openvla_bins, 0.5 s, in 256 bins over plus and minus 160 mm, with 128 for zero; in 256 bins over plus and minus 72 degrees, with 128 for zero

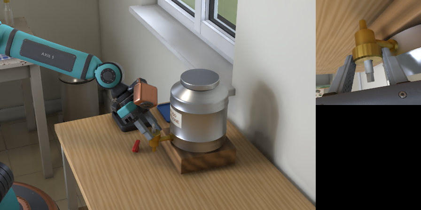R -14 85 1646, 60 80 5, 49 -42 76, 43. Camera 1843, -1 -87 -49

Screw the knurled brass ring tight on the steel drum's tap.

127 130 130 127 173 153 76
